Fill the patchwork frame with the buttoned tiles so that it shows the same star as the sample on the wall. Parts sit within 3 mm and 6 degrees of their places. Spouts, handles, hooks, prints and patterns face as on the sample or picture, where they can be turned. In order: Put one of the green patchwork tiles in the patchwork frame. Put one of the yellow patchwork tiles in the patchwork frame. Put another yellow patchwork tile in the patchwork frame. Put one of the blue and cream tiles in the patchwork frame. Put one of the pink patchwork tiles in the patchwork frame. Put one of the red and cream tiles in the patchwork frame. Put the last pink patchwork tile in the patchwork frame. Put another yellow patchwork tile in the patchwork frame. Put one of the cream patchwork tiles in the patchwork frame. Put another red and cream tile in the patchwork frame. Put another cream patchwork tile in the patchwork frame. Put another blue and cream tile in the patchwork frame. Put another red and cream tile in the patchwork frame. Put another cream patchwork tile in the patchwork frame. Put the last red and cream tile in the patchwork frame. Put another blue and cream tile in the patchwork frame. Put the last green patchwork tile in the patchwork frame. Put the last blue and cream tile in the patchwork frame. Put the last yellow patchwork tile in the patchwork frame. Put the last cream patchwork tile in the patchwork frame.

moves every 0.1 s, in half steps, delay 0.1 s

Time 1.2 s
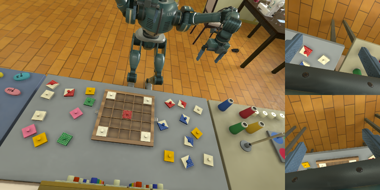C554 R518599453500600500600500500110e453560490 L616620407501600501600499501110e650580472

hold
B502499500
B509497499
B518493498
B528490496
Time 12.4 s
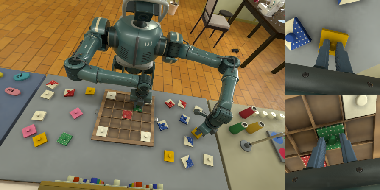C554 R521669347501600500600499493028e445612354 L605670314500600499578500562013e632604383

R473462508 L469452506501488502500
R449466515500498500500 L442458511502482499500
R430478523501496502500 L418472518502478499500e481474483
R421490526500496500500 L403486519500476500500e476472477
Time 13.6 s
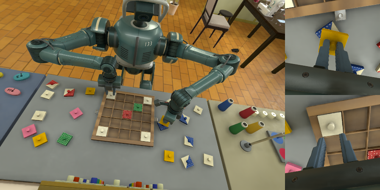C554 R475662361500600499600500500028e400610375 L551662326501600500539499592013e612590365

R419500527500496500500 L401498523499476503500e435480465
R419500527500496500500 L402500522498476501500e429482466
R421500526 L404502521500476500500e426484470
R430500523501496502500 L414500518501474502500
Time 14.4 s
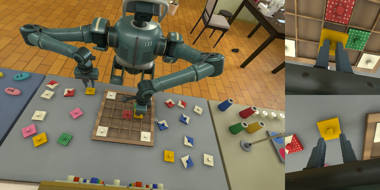C554 R448662369500600499600500504028e380613404 L518662333501600500508500600013e586585355

R498500501
hold
hold
hold
R500510500503500501500 L503508501
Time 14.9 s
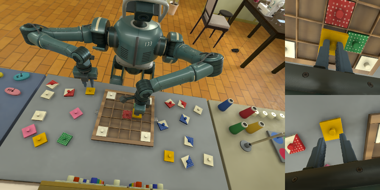C554 R448662369500600499600500505028e380614404 L518661333500600500508500600013e586585355

R499522498 L505518502
R499532498 L505528502
R500536500500502500500 L503530501
R500536500 L501528502
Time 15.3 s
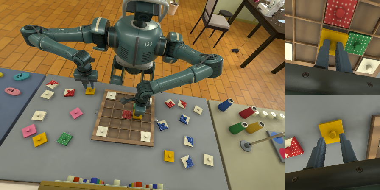C554 R447668369500600500600500504028e380616404 L519666333500600500508500600013e586587354

R500530500500500500500 L500524500
R500518500 L500516500
R500512500 L500510500
hold
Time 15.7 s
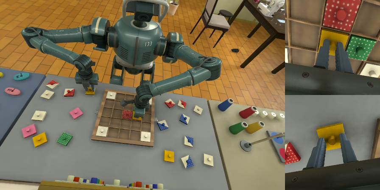C554 R447673369500600501600500504028e380618404 L519670333500600500508500600013e586589353

L500502500
hold
R500500500500500500472 L500500500500500500515
hold
hold
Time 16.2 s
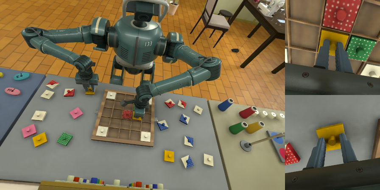C554 R447673369500600500600500504021e380618404 L519670333500600500508500600018e586589353

hold
hold
hold
R500494500 L500496500
R500486500 L500486500
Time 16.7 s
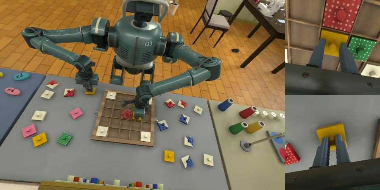C554 R447673369500600501600500504013e380617404 L519670333500600500508500600028e586589353

R506472494 L507472496
R516460487500502500500 L522462490500502500500
R534458470e524476448 L546464479500504500500e538484520
R553468452500504500500 L572472469500504500500
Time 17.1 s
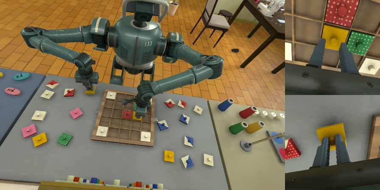C554 R450666367500600500600500503013e383614398 L522664332500600500509500600028e591586356

R567482440500504500500 L589486462500506500500
R572494437500504500500 L594496459500506500500
R574498436500504500500 L591500458500506500500
R574500436497504499500 L591500458499506498500e550512525
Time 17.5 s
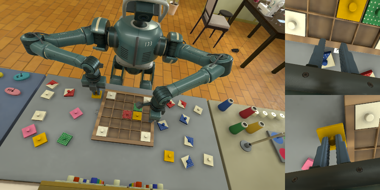C554 R464663355499600501600501500013e396612379 L540661324500600500513500599028e605589361

R572500435497504499500 L592500460499506498500e547510527
R570500436499504498500 L592500460500506500500e543514524
R571500438500504500500 L591502461500504500500
R572500437498504501500 L590500459499504498500
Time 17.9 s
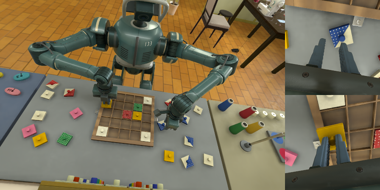C554 R480663341500600501600500497013e412611366 L560661315500600500517500599028e614592367

R572500435497504499500 L590500459499506498500
R572500435499504498500 L592500460500506500500
R567500440500504500500 L585500464500506500500
R559500449 L574500468498506501500
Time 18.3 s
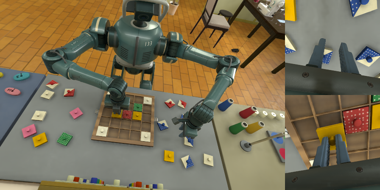C554 R496663327500600501600500494013e430611358 L580661306500600500521500598028e619596369

R542500461497502499500 L553498475499504498500
R527500474 L535500485499504498500
R513500486499502498500 L517500490e498496501
R504498495500502500500e504494500
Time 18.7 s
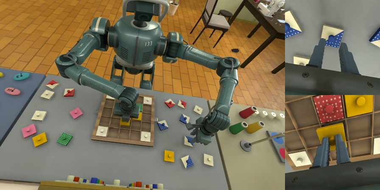C554 R505663320500600501600500493013e438611355 L590661302500600500524500597028e620597370

Re504490500
hold
R500502500
L500498500
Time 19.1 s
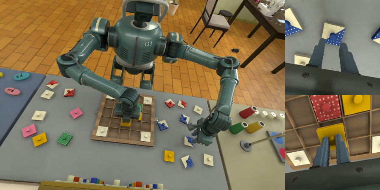C554 R505663320500600501600501492013e438610356 L590661301500600500524500597028e620597370

hold
L500502500
R500508500 L500510500
R502516499501500497500 L498522501
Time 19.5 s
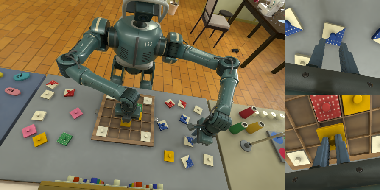C554 R505663320500600501600500492013e438611356 L590662301500600499524501597028e620597370

R502524499 L499534503
R500526500 L500538500
R500526500 L500536500
R500522500 L500530500
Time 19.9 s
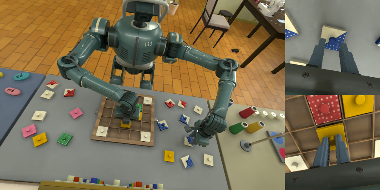C554 R505669320501600501600499492013e438613355 L590670302500600500524500597028e620600369

R500514500 L500520500
R500508500 L500512500
hold
hold
